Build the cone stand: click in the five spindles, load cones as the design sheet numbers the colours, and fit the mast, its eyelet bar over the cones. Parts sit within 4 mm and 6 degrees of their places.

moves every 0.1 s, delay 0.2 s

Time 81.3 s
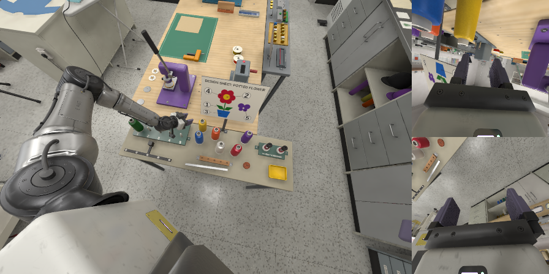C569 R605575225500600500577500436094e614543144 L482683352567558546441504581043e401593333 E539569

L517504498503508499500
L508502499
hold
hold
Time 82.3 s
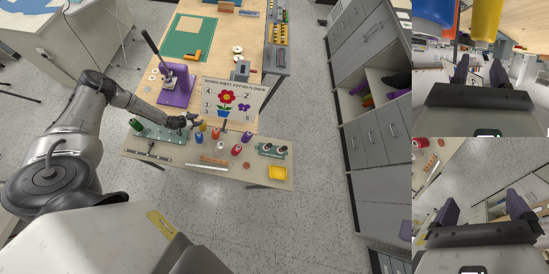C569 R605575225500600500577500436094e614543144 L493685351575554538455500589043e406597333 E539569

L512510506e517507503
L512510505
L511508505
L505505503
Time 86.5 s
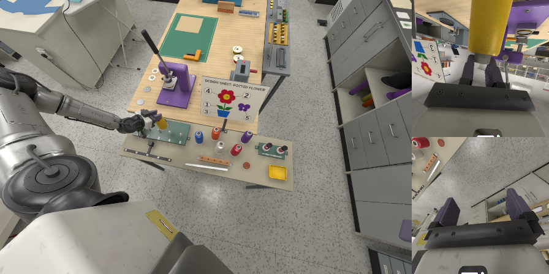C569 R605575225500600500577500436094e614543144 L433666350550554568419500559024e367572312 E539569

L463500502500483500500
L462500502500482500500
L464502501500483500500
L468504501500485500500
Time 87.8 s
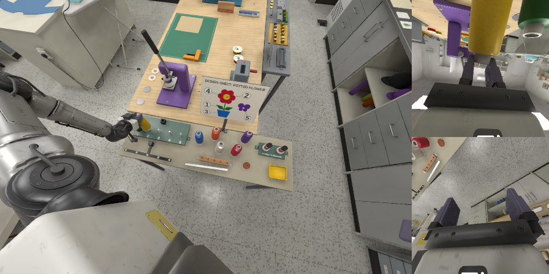C569 R605575225500600500577500436094e614543144 L407672351517554582402500521024e366572311 E539569

L500520501
L500520500
L500520499
L500519500
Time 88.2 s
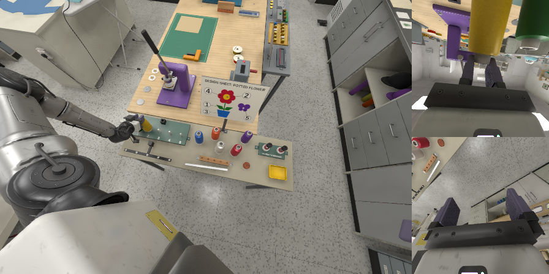C569 R605575225500600500577500436094e614543144 L406679352518554582402500521024e370578315 E539569

L500514500
L500509500
L500505500
hold
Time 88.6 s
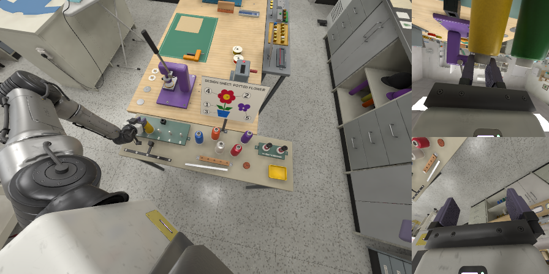C569 R605575225500600500577500436094e614543144 L407686352518554582402500521024e374583317 E539569

hold
L500500500500500500500
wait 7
L500500500500500500519
hold
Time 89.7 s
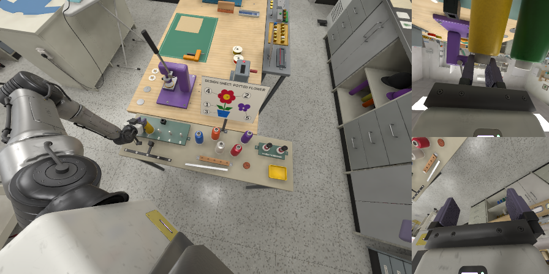C569 R605575225500600500577500436094e614543144 L406686352518554583402500521024e374583317 E539569

hold
hold
hold
hold
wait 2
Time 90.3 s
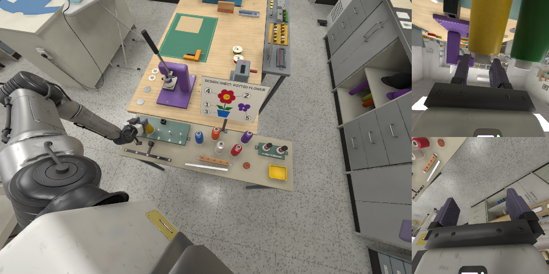C569 R605575225500600500577500436094e614543144 L406686352518554583402500521043e374583317 E539569

hold
hold
hold
L500500499
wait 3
L498494492
L496488484
L495481481
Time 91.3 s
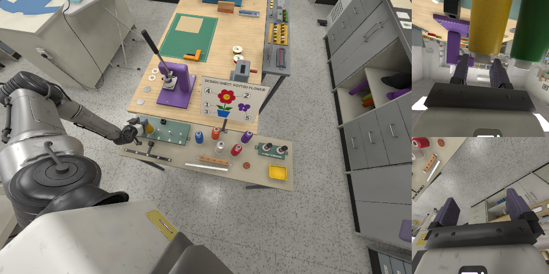C569 R605575225500600500577500436094e614543144 L406686351518554583402500521043e373582317 E539569

L499477483499500501500
L510475489496500501500
L523478494493500501500
L538491496488500502500
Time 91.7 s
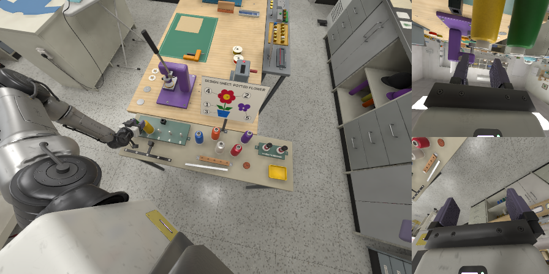C569 R605575225500600500577500436094e614543144 L405677343517555582402500520043e367575312 E539569

L549504495484500503500
L555509494483500503500
L555509494483500503500
L554509494482500504500
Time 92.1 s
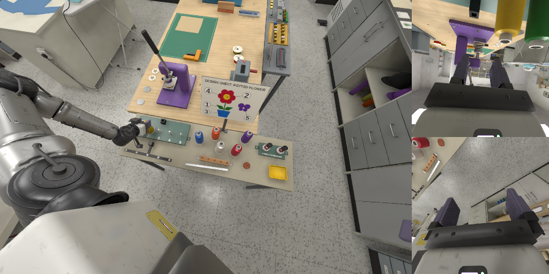C569 R605575225500600500577500436094e614543144 L423674341514570570402500520043e370576315 E539569

L553509493482500504500
L553509493483500503500
L553509493483500503500
L553509493482500504500
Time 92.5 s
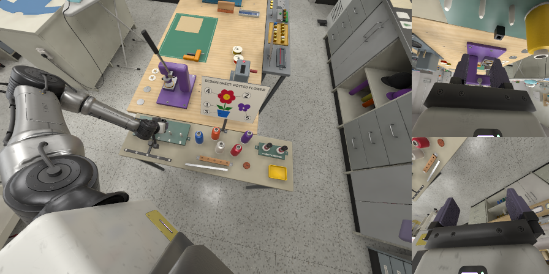C569 R605575225500600500577500436094e614543144 L446678338510586549402500520043e383585325 E539569

L553508493482500504500
L553508493482500503500e548512520
L553508493483499503500e551511518
L550509493483499503500e551511514
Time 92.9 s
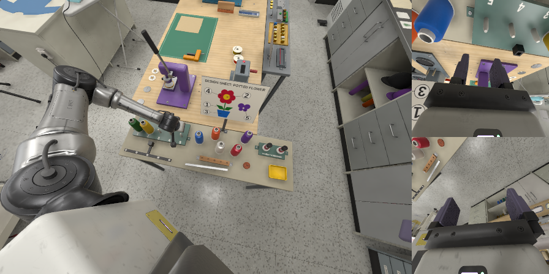C569 R605575225500600500577500436094e614543145 L469682335505597526402500521043e403592334 E539569

L545510493485500503500
L530514495490500502500
L514517497495500501500
L503512499
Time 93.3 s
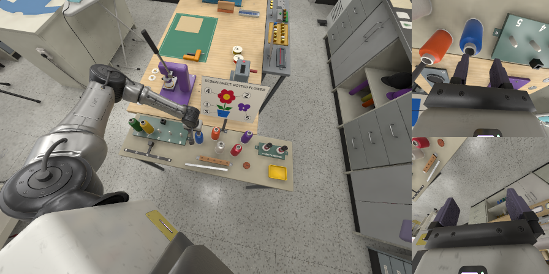C569 R605575225500600500577500436094e613543144 L490686333501600503402500520043e422597338 E539569

hold
hold
hold
hold
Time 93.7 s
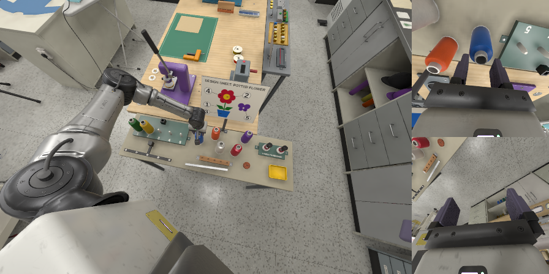C569 R605575225500600500577500436094e614543144 L492690332500600500402500520043e424599337 E539569

L500505500
L500511500
L500513500
L499510500
L499505500
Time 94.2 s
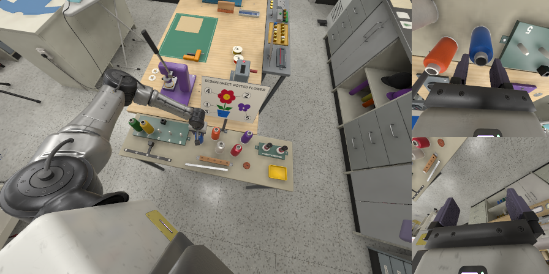C569 R605575225500600500577500436094e614543144 L492693332500600500402500520043e425601337 E539569

L500502501
hold
L500500500500500500495
hold
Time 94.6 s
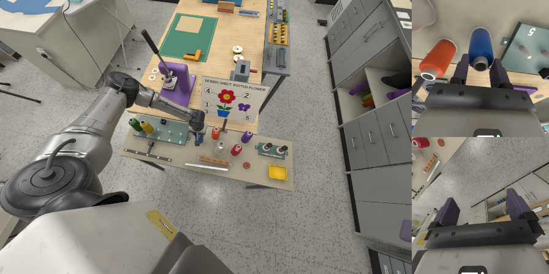C569 R605575225500600500577500436094e614543144 L492695333500600500402500520043e425602336 E539569

hold
hold
L500500500500500500495
hold
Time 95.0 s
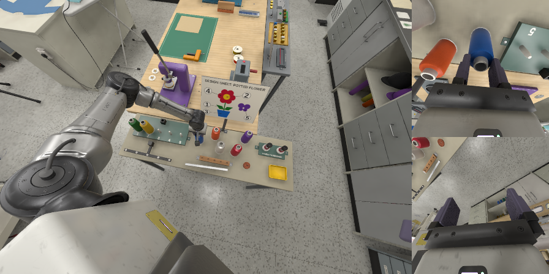C569 R605575225500600500577500436094e614543144 L492695332500600500402500520038e425602336 E539569

L500500500500500500495
hold
L500500500500500500495
hold
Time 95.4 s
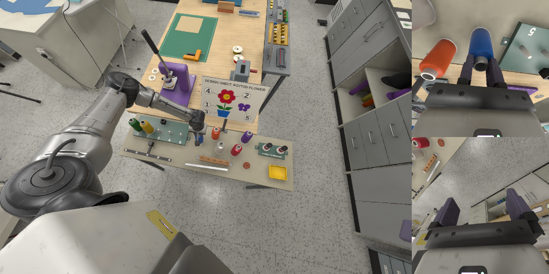C569 R605575225500600500577500436094e614543144 L491695332500600500402500520028e425602336 E539569

hold
L500500500500500500495
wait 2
L500489500
L499477500
L496464502
L490457502e480474505
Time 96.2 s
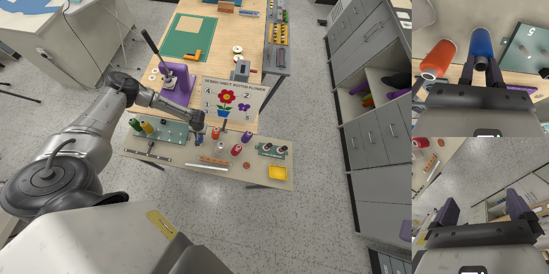C569 R605575225500600500577500436094e614543145 L491692332500600500402500520026e423599337 E539569

L478458504e471472502
L466465507e461473497
L456477508
L451488509
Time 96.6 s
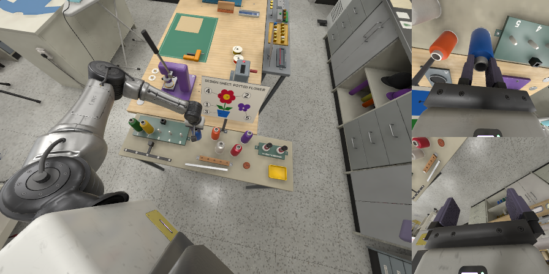C569 R605575225500600500577500436094e614543144 L485675334500600501402500520026e411588338 E539569

L448496509
L448499509
L448500510
L448500510
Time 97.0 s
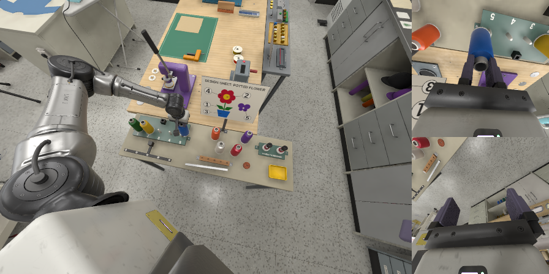C569 R605575225500600500577500436094e614543144 L463670338500600500402500520026e391581331 E539569

L447500510
L448500510
L451502509
L456505508
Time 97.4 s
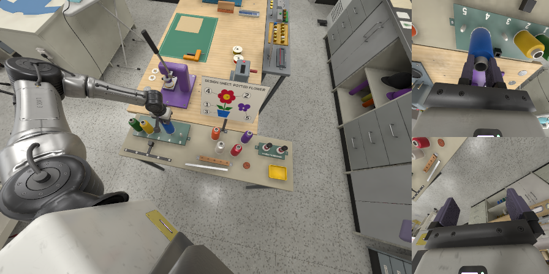C569 R605575225500600500577500436094e614543144 L441670342500600500402500521026e376575321 E539569

L470510505
L485514503
L496510501
hold
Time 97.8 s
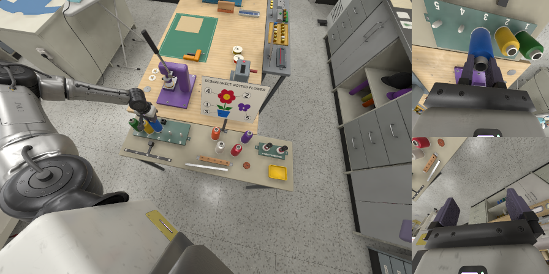C569 R605575225500600500577500436094e614543144 L425674345500600500402500521026e371573317 E539569

hold
L500500500
hold
hold
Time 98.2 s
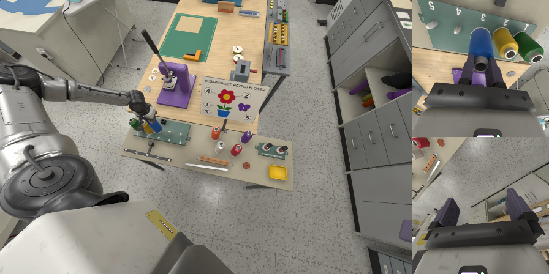C569 R605575225500600500577500436094e614543144 L424675345500600500402500521026e372573317 E539569

hold
L501507501
L501514502
L501519501
L500521501
L500521500
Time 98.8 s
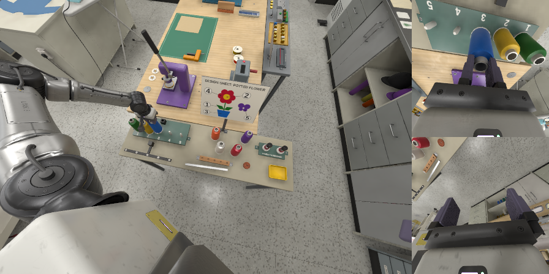C569 R605575225500600500577500436094e614543144 L425680345500600500402500520026e374576319 E539569

L500519500
L500514500e509505507
L500509500
hold
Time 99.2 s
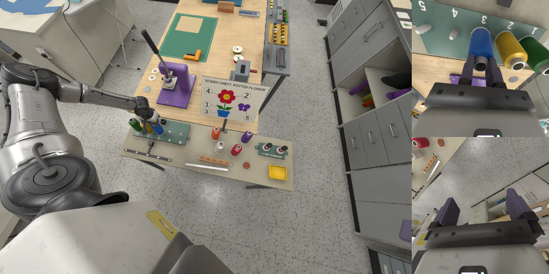C569 R605575225500600500577500436094e614543145 L424689345500600500402500521026e378580322 E539569

hold
hold
L500500500
L500500500500500500517
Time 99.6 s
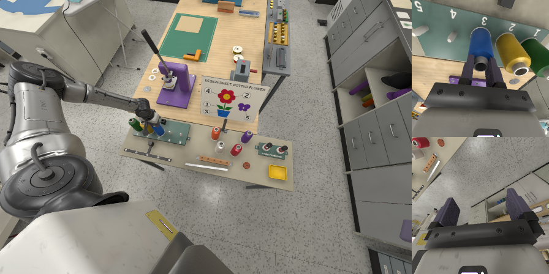C569 R605575225500600500577500436094e614542144 L425690345500600500402500520026e379580323 E539569

hold
hold
hold
hold
hold
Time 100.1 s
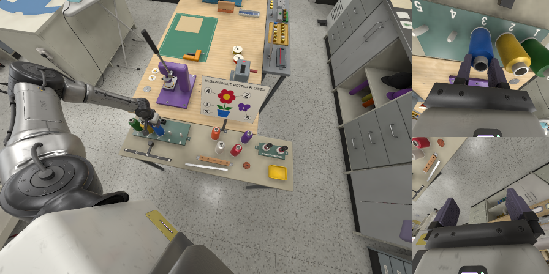C569 R605575225500600500577500436094e614542144 L425690345500600500402500520043e379580323 E539569

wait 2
L500489500
L503478499
L519478495
L538485489
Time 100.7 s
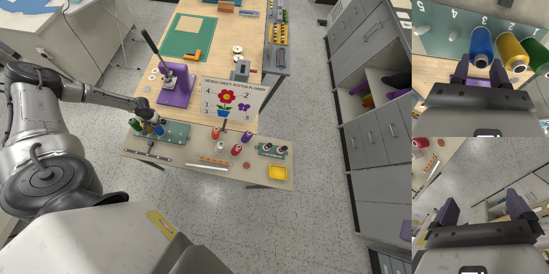C569 R605575225500600500577500436094e614543144 L425685345500600500402500521043e377578321 E539569

L551493486
L553498486
L554500485
L555500485e537514520
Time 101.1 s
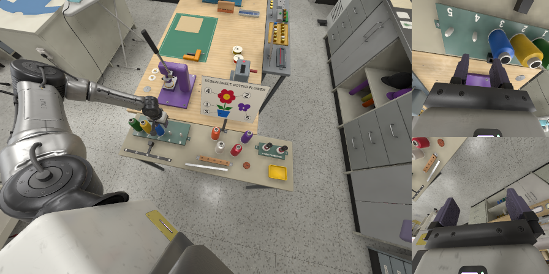C569 R605575225500600500577500436094e614542144 L444681340500600501402500520043e384581326 E539569

L555501485
L554500486
L554500485
L554500485
